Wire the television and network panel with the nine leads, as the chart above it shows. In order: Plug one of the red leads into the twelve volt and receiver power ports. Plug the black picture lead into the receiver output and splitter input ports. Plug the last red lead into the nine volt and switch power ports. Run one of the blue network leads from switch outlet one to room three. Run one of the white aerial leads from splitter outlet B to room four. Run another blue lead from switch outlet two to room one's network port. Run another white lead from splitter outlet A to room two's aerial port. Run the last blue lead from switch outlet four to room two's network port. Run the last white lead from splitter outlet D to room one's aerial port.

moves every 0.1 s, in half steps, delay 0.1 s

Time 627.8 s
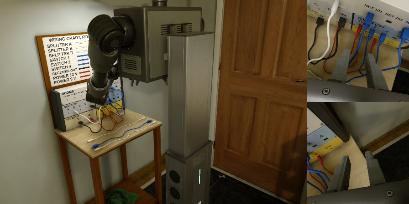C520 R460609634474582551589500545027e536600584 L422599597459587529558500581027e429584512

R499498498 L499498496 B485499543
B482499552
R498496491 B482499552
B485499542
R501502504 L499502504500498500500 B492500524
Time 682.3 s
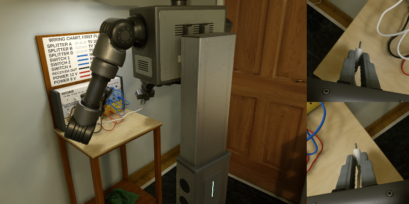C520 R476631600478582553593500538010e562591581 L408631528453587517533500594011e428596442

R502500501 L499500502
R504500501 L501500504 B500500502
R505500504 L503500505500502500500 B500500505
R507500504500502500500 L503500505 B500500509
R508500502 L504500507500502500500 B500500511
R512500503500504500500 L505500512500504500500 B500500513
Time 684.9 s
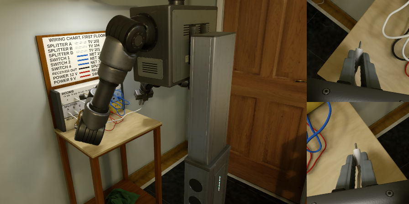C520 R474631599477582553592500540010e559593589 L407631525453587515532500595011e437597441

R515500506 L504500514500502500500
R511500505500502500500 L504500509500502500500
R505500504 L502500507
R504500501500502500500 L503500505500502500500
R502500501e502496507
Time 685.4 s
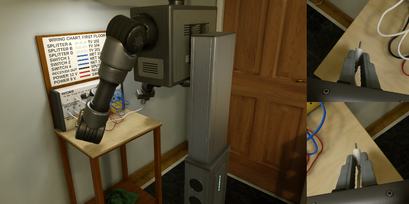C520 R476631600478582553592500538010e561593590 L408631528453587516533500594011e437596443

L500498500
hold
hold
hold
hold
R488496497500498500500 L489492501
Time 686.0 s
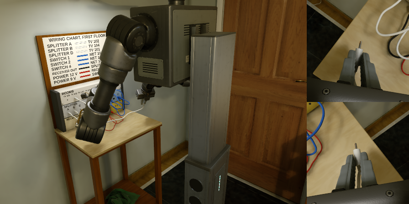C520 R476631600478582553593500537010e562592590 L408631528453587517534500594011e437597444

R473490492502496501500 L476484504
R451482484504492501500 L456472508501500502500
R433476479503488503500 L439462510503498505500
R413468471505486504500 L421448515502498507500
R401464468505484504500 L412440517502498507500
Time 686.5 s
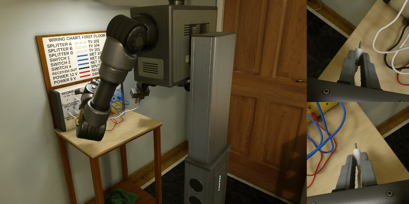C520 R465627597474580553590501544010e553593590 L398624530451586517533500594011e436596446

R397462467505482504500 L408438517502498507500
R395462466505482505500 L408438516
R393460466507482506500 L417442514503500505500
R395462466505482505500 L430452511503498505500
R397462467505482504500 L450466509501498504500
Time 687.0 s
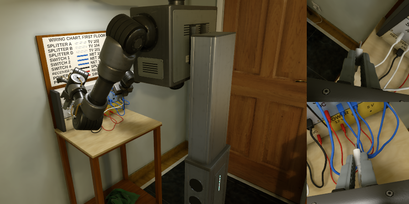C520 R437617588463576553582501557010e528588589 L375609535447583518532500595011e430591457

R396460464505482504500 L465476505501500504500
R398462465507482506500 L484488504
R401468468505482505500
R411488475503486505500
R425514485501488502500
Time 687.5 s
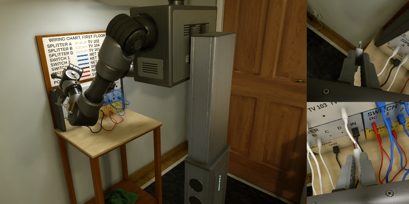C520 R410608580452572550572500569010e506577587 L368605536445582519532500595011e426588460

R444546499501492502500
R459568511501496502500
R467582522
R468582531
R470566531
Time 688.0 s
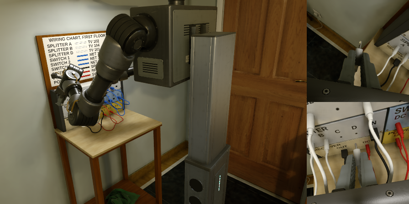C520 R397623582449570549569500572010e494566585 L369605536445582518532500595011e426588460

R473552528
R480536519
R488522513
R496510507
hold
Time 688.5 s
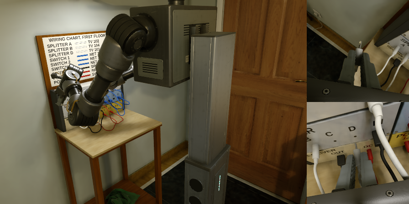C520 R391633587449570549569500572010e488564579 L368605536445582519532500595011e426588460

hold
hold
R500500500
R497500503
R494500507
R493500509
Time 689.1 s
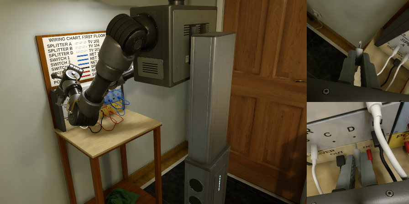C520 R391633588449570549569500572010e488564579 L369605536445582519532500595011e426588460

R493500509
R492500506
R492500506
R491500508
R493500509
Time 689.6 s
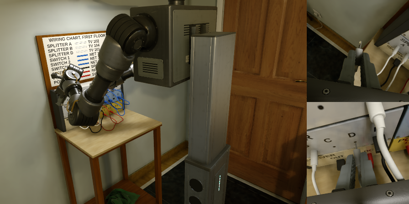C520 R389634590449570549569500572010e486563577 L369605536445582519532500595011e426588460

R491498508
R491500510
R490500512
R488500511500500500500
R488500511
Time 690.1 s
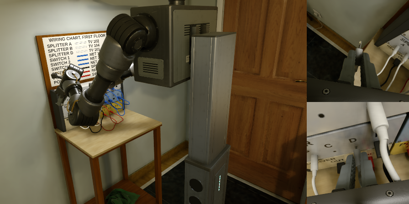C520 R387633591449571549569500572010e484562575 L369605536445582519532500595011e426588460

R485500515
R485502517
R482502518
R485502517
R497502503500500500500
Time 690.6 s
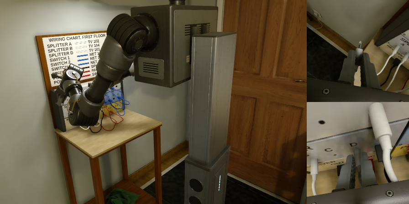C520 R386633592449571549569500572011e482560572 L369605535445581519532500595011e426588460

hold
hold
hold
hold
hold
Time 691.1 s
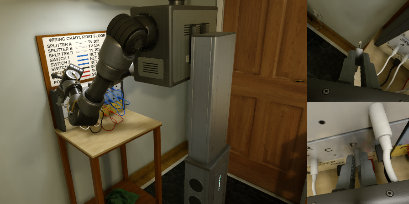C520 R386633592449571549569500572011e483561573 L369605536445582519532500595011e426588460

R500502500
R502500499499498502500
hold
hold
hold
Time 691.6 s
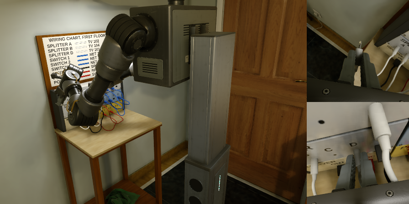C520 R386633592449571548569500573011e484561575 L368605536445582518532500595011e426588460

hold
hold
R503500497500500500513
hold
hold
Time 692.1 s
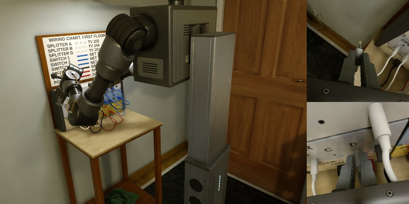C520 R386633592449571548569500573011e484561575 L368605536445582518532500595011e426588460

R500500500
R501498502
R502492499
R508482494 L503500505500502500500
R515470485 L507498510500506500500
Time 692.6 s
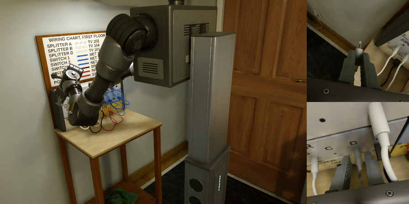C520 R387633592449571549569500573024e484561575 L369605536445582519532500595011e426588460

R525454478 L513498518499512498500
R534442468 L520498531497518495500
R539432463 L527498543497524495500
R542428462 L533496551497528495500
R546432469499504498500 L535496554497532495500
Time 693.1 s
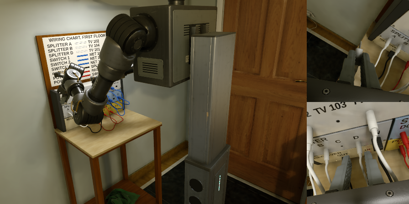C520 R394620585448571548569500573024e491563586 L373605542450583524544500590011e430588466

R551442481497508497500 L534498555497532495500
R559460506495514495500 L526502553497528495500
R567480529493520494500 L513508549497522495500
R574496548491524493500 L495516548499516496500
R576506561490528491500 L479524546501510498500
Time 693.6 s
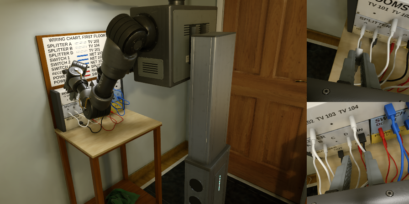C520 R408607583455574550575501566024e500573585 L380605556462586533565500576011e435586478

R574510562491530489500 L470526541
R568510555490528491500 L465526534500502500500
R553510542491522493500 L470520525
R537508529495514495500 L479514517
R522504517497508495500 L487508509
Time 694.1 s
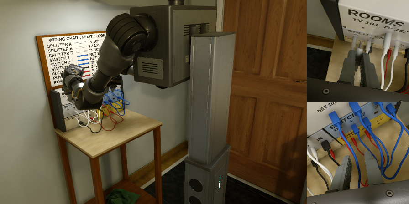C520 R425608597471581551588501548024e511584580 L373612566464587534569500572011e426578481

R510500507
R502500499500502500500
R501502498
hold
hold
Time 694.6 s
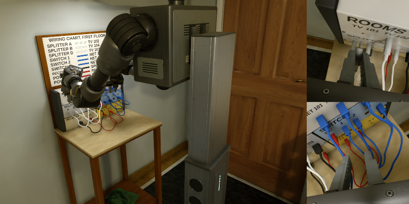C520 R428609600475582552590500544024e512585579 L371613567464587535569500572011e424577482

hold
L502500501
hold
L502500501
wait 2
L499500502
L496500505
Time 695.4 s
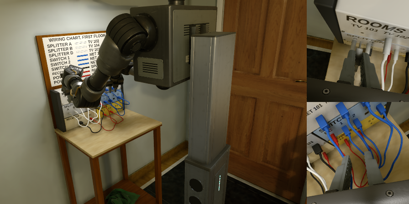C520 R428609600475582552590500544024e512585579 L371613568464587535569500572011e424577482

L492500506
L491498508
L491498508500498500500
L491498508
L491500508
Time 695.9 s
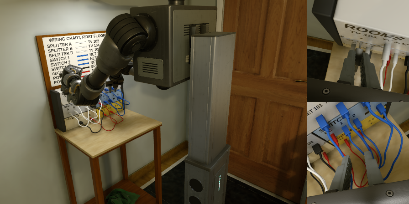C520 R428609600475582552590500544024e512585579 L369613569464587534569500573011e423575483

L493500509
L493498509
L491500508
L491500510
L488500511
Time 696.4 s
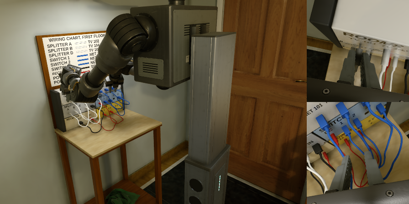C520 R428609599475582552590500544024e512585579 L368613571464587534569500573011e422572485

L488500511e501492511
L488500513
L485500515
L483500516
R497502503 L484500514
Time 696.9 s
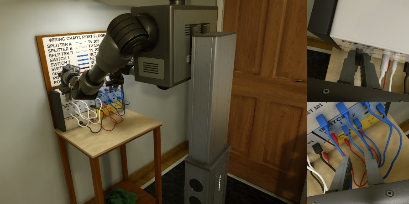C520 R429609599475582552590500544024e512585579 L366613572465587533569500573011e421570487

L497502503502500501500
hold
hold
hold
hold
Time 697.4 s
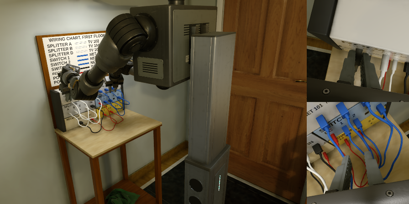C520 R428609600475582552590500544024e512585579 L366613572465588533569500573011e421570487

hold
L499500502502500501500
L502500501
hold
hold
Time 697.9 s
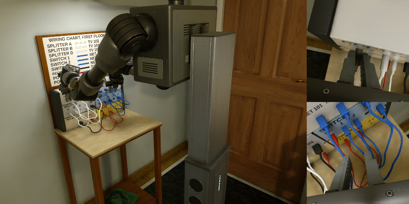C520 R428609600475582552590500544024e512585579 L366613572465587534569499573011e421570487

L502500501502500501513
hold
hold
hold
L501498498
L503492497
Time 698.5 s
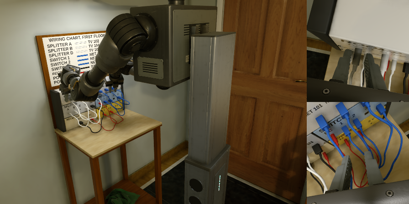C520 R428609600475582552590500544024e512585579 L366613573464587535569499573024e422571486

L505484495
L511472491
L519458483
L534454468498496499500
L546456455500492500500
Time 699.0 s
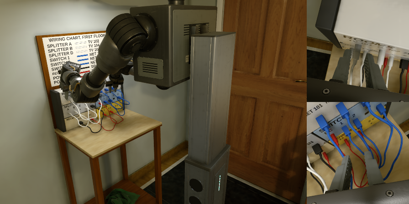C520 R428609600475582552590500544024e512585579 L369607570464587535569499573024e423573486

R507496498502498501500 L558468444501488502500
R513490498503496503500 L562482436503484505500
R524482496507494504500 L557494439506482510500
R532474497509492505500 L549500445508480515500
R537472496511490505500 L539504457511482520500
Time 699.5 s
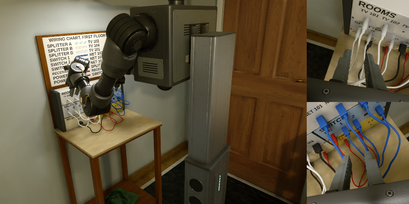C520 R431607599472580553589500546024e514587579 L383600556457584533560499580024e435586478

R535472495511490505500 L530508467512486518500
R526480497507492504500 L519508476509490513500
R516486501505494504500 L513506485506492508500
hold
R502498501
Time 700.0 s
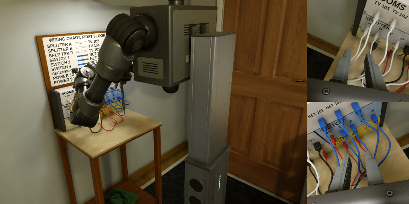C520 R438601598464575556585500553024e523591579 L390600548442574534550500587024e426588460

hold
L501502498
hold
hold
hold
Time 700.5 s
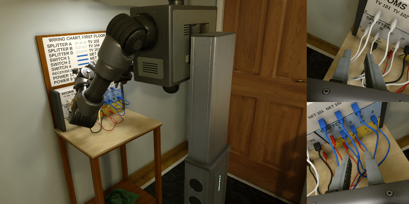C520 R439601598464574557584500554024e523591579 L390601548442574533549500587024e426588459

L500500500
hold
hold
hold
hold
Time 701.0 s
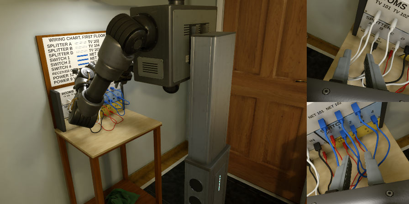C520 R439601598464574557584500554024e523591579 L390601548442574533549500587024e426588459

hold
hold
hold
hold
hold
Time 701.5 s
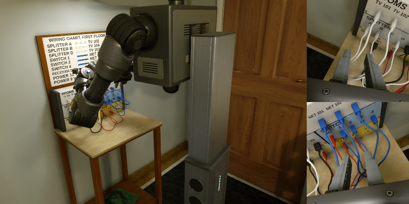C520 R439601598464574557584500554024e523591579 L390601548442574533549500587024e426588459

done
